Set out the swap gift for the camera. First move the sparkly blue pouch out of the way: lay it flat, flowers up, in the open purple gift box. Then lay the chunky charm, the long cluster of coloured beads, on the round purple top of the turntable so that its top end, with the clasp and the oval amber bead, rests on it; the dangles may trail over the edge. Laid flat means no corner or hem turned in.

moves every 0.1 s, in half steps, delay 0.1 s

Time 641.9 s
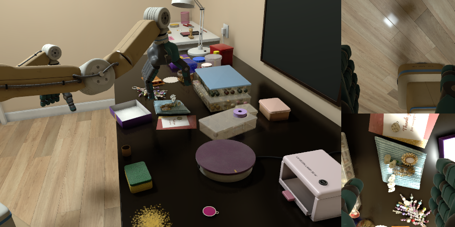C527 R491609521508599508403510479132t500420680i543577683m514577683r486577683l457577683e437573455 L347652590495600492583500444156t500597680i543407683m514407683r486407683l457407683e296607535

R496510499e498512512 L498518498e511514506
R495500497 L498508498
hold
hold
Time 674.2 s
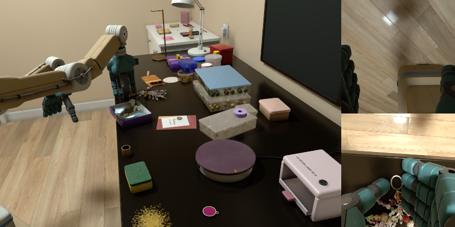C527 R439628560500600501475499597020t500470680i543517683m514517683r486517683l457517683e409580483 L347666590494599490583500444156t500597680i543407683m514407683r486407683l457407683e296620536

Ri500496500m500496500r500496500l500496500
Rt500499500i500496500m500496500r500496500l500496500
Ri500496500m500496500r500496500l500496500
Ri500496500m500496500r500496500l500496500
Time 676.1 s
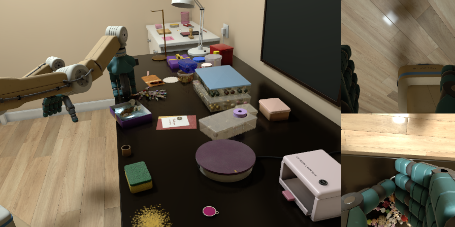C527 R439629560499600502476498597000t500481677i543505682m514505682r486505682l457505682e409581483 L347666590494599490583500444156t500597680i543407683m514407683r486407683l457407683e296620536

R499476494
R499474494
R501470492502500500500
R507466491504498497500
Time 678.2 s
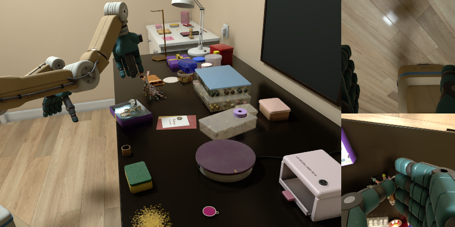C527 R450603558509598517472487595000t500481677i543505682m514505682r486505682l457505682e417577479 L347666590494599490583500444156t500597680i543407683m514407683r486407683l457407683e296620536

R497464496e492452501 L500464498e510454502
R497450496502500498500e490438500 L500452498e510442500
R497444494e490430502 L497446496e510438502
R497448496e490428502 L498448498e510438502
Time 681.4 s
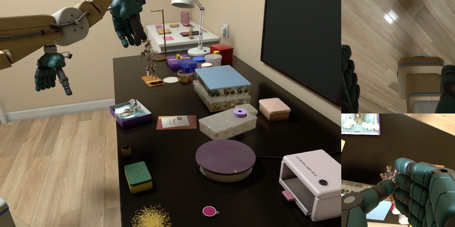C527 R461566548510598516448492585000t500481677i543505682m514505682r486505682l457505682e419536470 L347628590493599490583500444156t500597680i543407683m514407683r486407683l457407683e297576533

R546500444495466493500
R546500444495466493500
R544498443497466492500
R541498439499466492500
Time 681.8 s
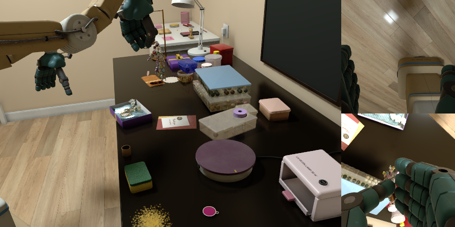C527 R471567537511598516428497569000t500481677i543505682m514505682r486505682l457505682e426540463 L347628590493599490583500444156t500597680i543407683m514407683r486407683l457407683e297576533

R541500437501466494500
R541500435501466494500
R540500433501466492500
R540498433501466492500
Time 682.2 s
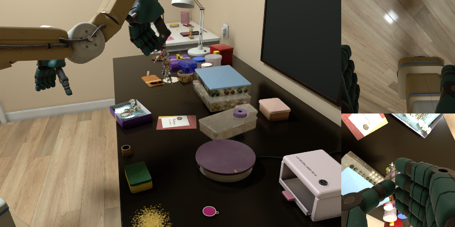C527 R481568524511598519412501548000t500481677i543505682m514505682r486505682l457505682e434545451 L347628590493599490583500444156t500597680i543407683m514407683r486407683l457407683e297576533

R541498435499466492500
R539498435495466493500
R538500433495466491500
R536500430495466491500
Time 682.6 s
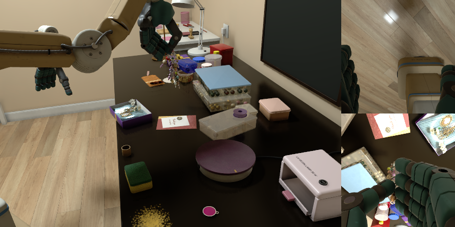C527 R491568508511597520402507520000t500481677i543505682m514505682r486505682l457505682e442548436 L347628590493599490583500444156t500597680i543407683m514407683r486407683l457407683e297576533

R533500424493466493500
R532500420493466493500
R530502416495466493500
R527504413495466495500
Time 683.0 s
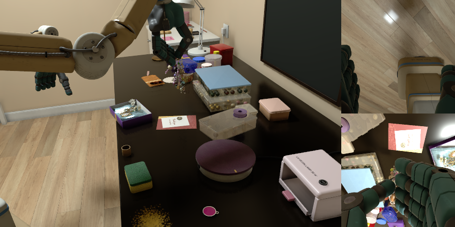C527 R499570491512598519401513493000t500481677i543505682m514505682r486505682l457505682e447548422 L347628590493599490583500444156t500597680i543407683m514407683r486407683l457407683e297576533

R524502409497466494500
R524502409497466494500
R524504409497466494500
R523504411497466496500
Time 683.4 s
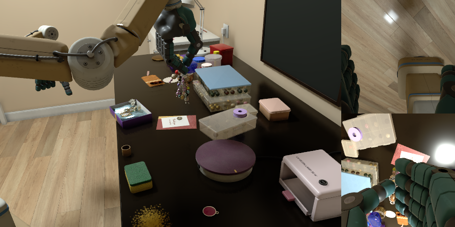C527 R506571472511598519407517467000t500481677i543505682m514505682r486505682l457505682e450546403 L347628590493599490583500444156t500597680i543407683m514407683r486407683l457407683e297576534

R521506414495468497500
R521506416492470499500
R520508418490472500500 L496498499
R518510420488474500500
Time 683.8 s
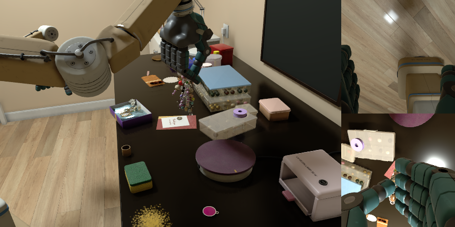C527 R511573454507598517418515445000t500481677i543505682m514505682r486505682l457505682e450543391 L347628590493599490583500444156t500597680i543407683m514407683r486407683l457407683e297576534

R518510422486474500500
R517512427486476500500
R518516432488480500500
R519522442490484500500
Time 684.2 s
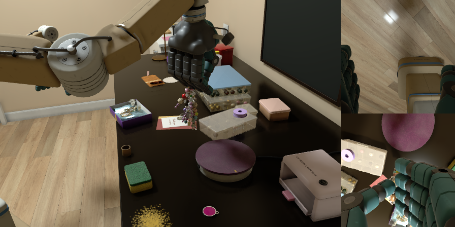C527 R516577438504600509430509430000t500481677i543505682m514505682r486505682l457505682e450541386 L347628590493599490583500444156t500597680i543407683m514407683r486407683l457407683e297576534

R521526450492488501500
R520532460494494499500
R521534468496498499500
R522538472495500497500
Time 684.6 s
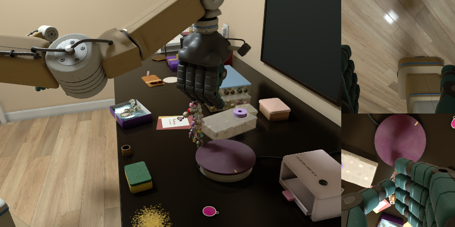C527 R521584427503600504435505424000t500481677i543505682m514505682r486505682l457505682e450542386 L347628590493599490583500444156t500597680i543407683m514407683r486407683l457407683e297576534

R521538477
R521540479497500496500
R521538479
R519538479499500496500
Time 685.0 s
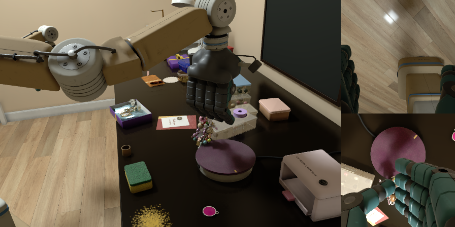C527 R527593422504600502436504423000t500481677i543505682m514505682r486505682l457505682e450544388 L347628590493599490583500444156t500597680i543407683m514407683r486407683l457407683e297576534

R519538479499500494500
R519536479499502494500
R519534481499502494500
R517532481499500494500
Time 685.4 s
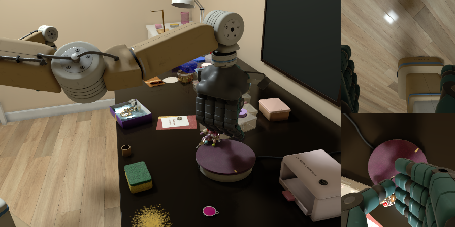C527 R532602418506600501436505424000t500481677i543505682m514505682r486505682l457505682e450546391 L347628590493599490583500444156t500597680i543407683m514407683r486407683l457407683e297576534

R513528482499500494500
R510520484 L498496498
R506512487499500496500
R501506492499500496500
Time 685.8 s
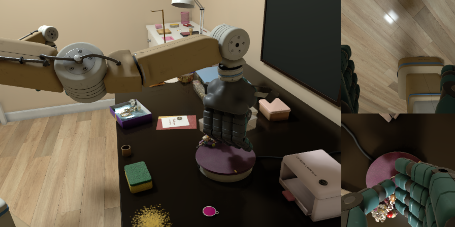C527 R536609415508600501436506424000t500481677i543505682m514505682r486505682l457505682e450546393 L347628590493599490583500444156t500597680i543407683m514407683r486407683l457407683e297576534

R497504494
R495500497
R493496497502500498500
hold
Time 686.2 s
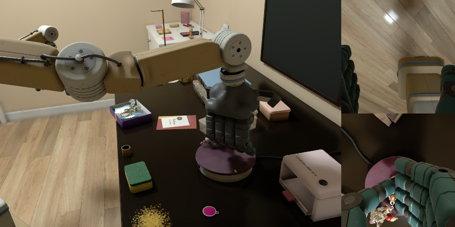C527 R537611414510600501436507423000t500481677i543505682m514505682r486505682l457505682e450547393 L347628590493599490583500444156t500597680i543407683m514407683r486407683l457407683e297575534

hold
hold
hold
R493496497500504500500
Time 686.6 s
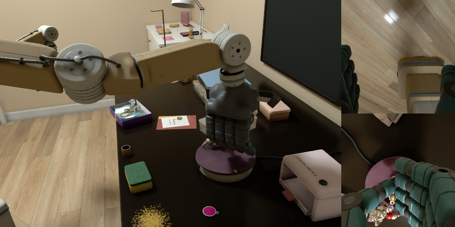C527 R537611414510599501436507423000t500481677i543505682m514505682r486505682l457505682e449547392 L347628590493599490583500444156t500597680i543407683m514407683r486407683l457407683e297575534

R493500493500508498500
R492504487502516498500
R491508479504524497500
R491510479504524497500
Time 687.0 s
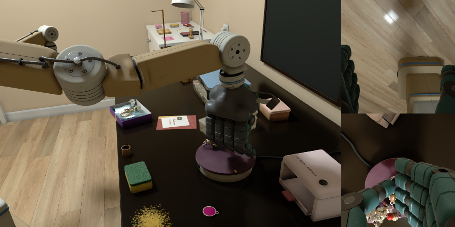C527 R537612412511599501430508430000t500481677i543505682m514505682r486505682l457505682e449548389 L347628590493599490583500444156t500597680i543407683m514407683r486407683l457407683e297575534

R493510479502522498500
R494510487502516498500
R493508493502508500500
R493504497
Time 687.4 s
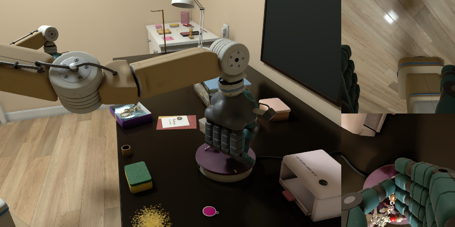C527 R537615409513599501420510440000t500481677i543505682m514505682r486505682l457505682e448550386 L347628590493599490583500444156t500597680i543407683m514407683r486407683l457407683e297575534

R493500497
hold
hold
R494496499500502498500
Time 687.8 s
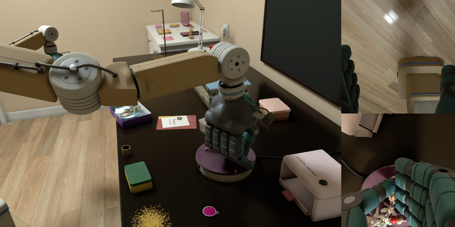C527 R537616409512599501420510441000t500481677i543505682m514505682r486505682l457505682e448550386 L347628590493599490583500444156t500597680i543407683m514407683r486407683l457407683e297575534

hold
hold
hold
hold
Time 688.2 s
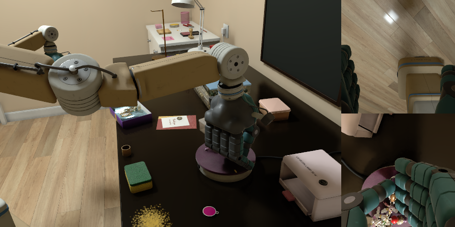C527 R537616409513599501420511441000t500481677i543505682m514505682r486505682l457505682e448551386 L347628590493599490583500444156t500597680i543407683m514407683r486407683l457407683e297575534

hold
Rt500508497
Rt500505499i500501500m500501500r500501500l500501500
Rt500494501i500514501m500514501r500514501l500514501
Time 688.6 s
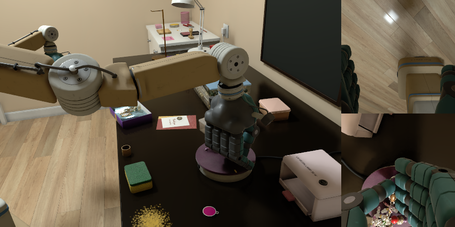C527 R537616409513599501420511441000t500481677i543505682m514505682r486505682l457505682e448551386 L347628590493599490583500444156t500597680i543407683m514407683r486407683l457407683e297575534

Rt500484504i500525502m500521502r500521502l500521502
Rt500482504m500518501r500518501l500518501
Ri500517501m500517501r500517501l500517501
hold
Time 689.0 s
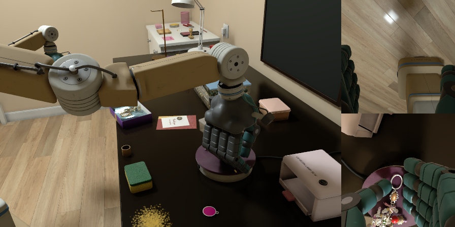C527 R537616409513599501420511441030t500469680i543525683m514525683r486525683l457525683e448551386 L347628590493599490583500444156t500597680i543407683m514407683r486407683l457407683e297575534

Rt500495500
hold
hold
hold
hold
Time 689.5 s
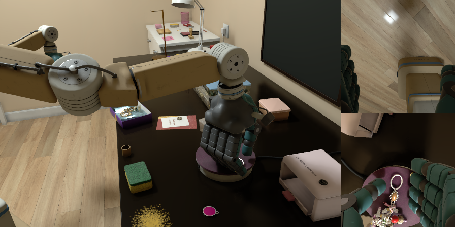C527 R537616409513599501420511441044t500463680i543533684m514533684r486533684l457533684e448551386 L347628590493599490583500444156t500597680i543407683m514407683r486407683l457407683e297575534

R491486497t500496500i500504500m500504500r500504500l500504500
R489478494500500502500t500491500i500509500m500509500r500509500l500509500
R481478483501500506500t500486500i500514500m500514500r500514500l500514500
R471486472500500510500t500483501i500517500m500517500r500517500l500517500
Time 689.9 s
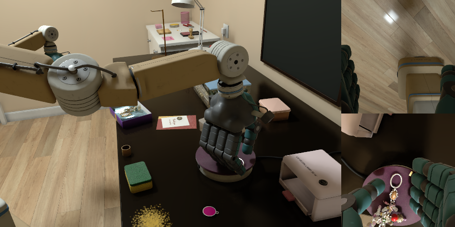C527 R536614408511599501420510441054t500459680i543539684m514539684r486539684l457539684e448549384 L347628590493599490583500444156t500597680i543407683m514407683r486407683l457407683e297575534

R466494463500500512500t500486500
R466500461500500514500
R471506468500500510500
R477512479499500506500
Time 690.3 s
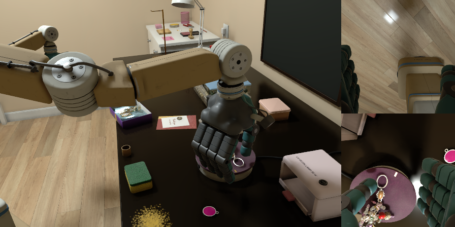C527 R531614401503600501419503441081t500446681i543553684m514553684r486553684l457553684e448548381 L347628590493599490583500444156t500597680i543407683m514407683r486407683l457407683e297575534

R484512488
R491512495
R494510499
R494506499
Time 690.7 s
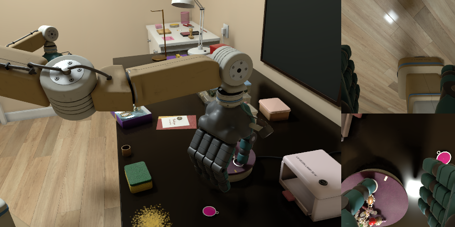C527 R529618399500600500419500441084t500444680i543554684m514554684r486554684l457554684e447550380 L347628590493599490583500444156t500597680i543407683m514407683r486407683l457407683e297575534

hold
hold
hold
hold
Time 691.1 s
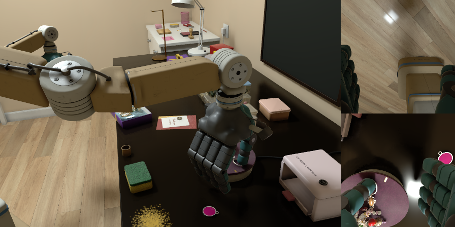C527 R529618399501600501419501441084t500444680i543554684m514554684r486554684l457554684e447550380 L347628590493599490583500444156t500597680i543407683m514407683r486407683l457407683e297575534

R492496499
R491488497
R491472497
R492458499
R488446504
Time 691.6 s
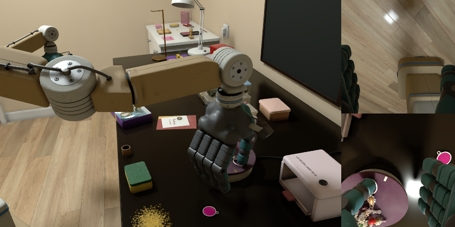C527 R529615399501600500419501441084t500443680i543554684m514554684r486554684l457554684e447548378 L347628590493599490583500444156t500597680i543407683m514407683r486407683l457407683e297575534

R485438508
R482430513
R476424518
R473422520
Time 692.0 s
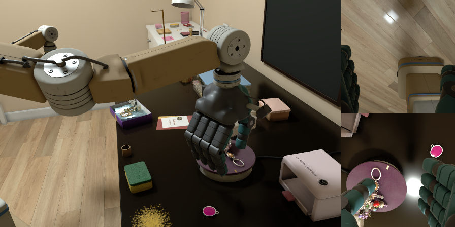C527 R527602402501600500419501441084t500443680i543554684m514554684r486554684l457554684e447543374 L347628590493599490583500444156t500597680i543407683m514407683r486407683l457407683e297575534

R474426518
R480442513
R485462508
R490480504
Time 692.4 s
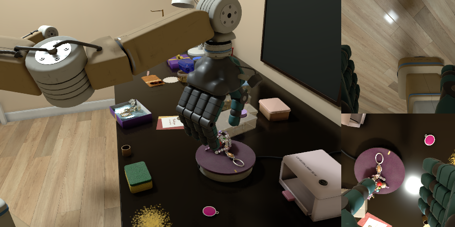C527 R523590405501600500419501441084t500443680i543554684m514554684r486554684l457554684e447539373 L347628590493599490583500444156t500597680i543407683m514407683r486407683l457407683e297575534

R494492501
hold
hold
hold
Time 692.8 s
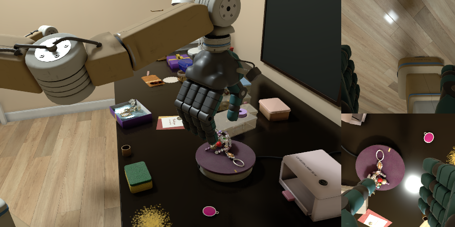C527 R523588406501600500419501441084t500443680i543554684m514554684r486554684l457554684e447538373 L347628590493599490583500444156t500597680i543407683m514407683r486407683l457407683e297575534

hold
R494496499
R492496499
hold
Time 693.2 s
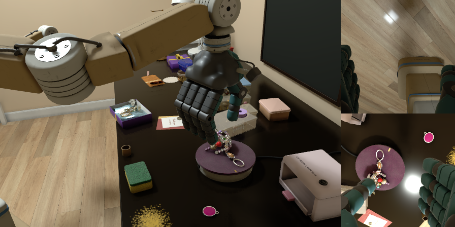C527 R523588406500600500419501441084t500443680i543554684m514554684r486554684l457554684e447538373 L347628590493599490583500444156t500597680i543407683m514407683r486407683l457407683e297575534

hold
R494494499
hold
hold
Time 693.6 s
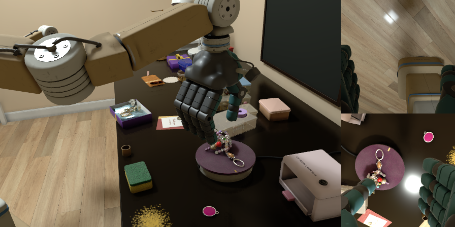C527 R522588407500600500419501441084t500443680i543554684m514554684r486554684l457554684e447538373 L347628590493599490583500444156t500597680i543407683m514407683r486407683l457407683e297575534

hold
hold
hold
hold
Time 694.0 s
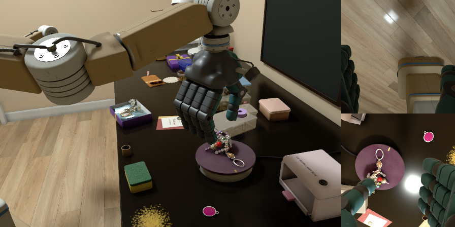C527 R522588407500600500419501441084t500443680i543554684m514554684r486554684l457554684e447538373 L347628590493599490583500444156t500597680i543407683m514407683r486407683l457407683e297575534

hold
hold
hold
hold
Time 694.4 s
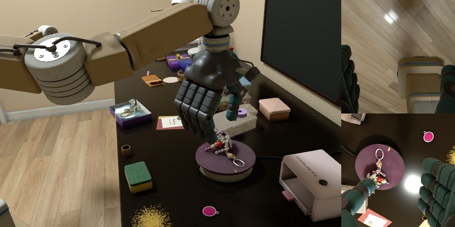C527 R522588407500600500419501441084t500443680i543554684m514554684r486554684l457554684e447538373 L347628590493599490583500444156t500597680i543407683m514407683r486407683l457407683e297575534

hold
hold
hold
hold
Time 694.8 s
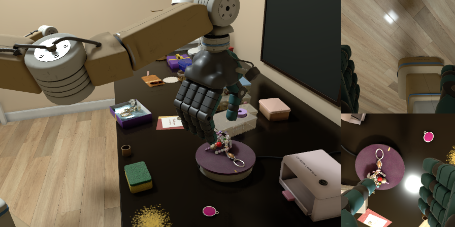C527 R522588407500600500419501441084t500443680i543554684m514554684r486554684l457554684e447538373 L347628590493599490583500444156t500597680i543407683m514407683r486407683l457407683e297575534

hold
hold
hold
hold
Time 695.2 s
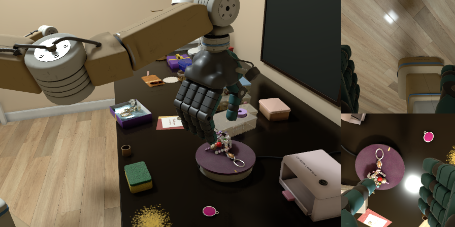C527 R522588407500600500419501441084t500443680i543554684m514554684r486554684l457554684e447538373 L347628590493599490583500444156t500597680i543407683m514407683r486407683l457407683e297575534

hold
hold
hold
hold
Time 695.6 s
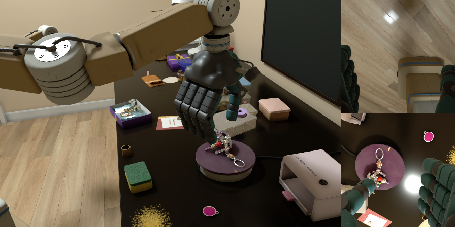C527 R522588407500600500419501441084t500443680i543554684m514554684r486554684l457554684e447538373 L347628590493599490583500444156t500597680i543407683m514407683r486407683l457407683e297575534

hold
hold
hold
hold
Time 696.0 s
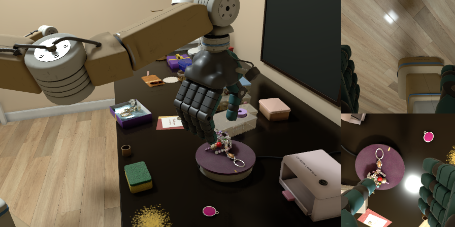C527 R522588407500600500419501441084t500443680i543554684m514554684r486554684l457554684e447538373 L347628590493599490583500444156t500597680i543407683m514407683r486407683l457407683e297575534

hold
hold
hold
hold
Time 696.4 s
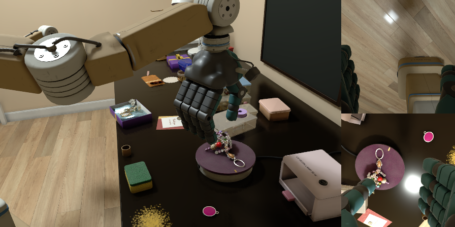C527 R522588407500600500419501441084t500443680i543554684m514554684r486554684l457554684e447538373 L347628590493599490583500444156t500597680i543407683m514407683r486407683l457407683e297575534

done
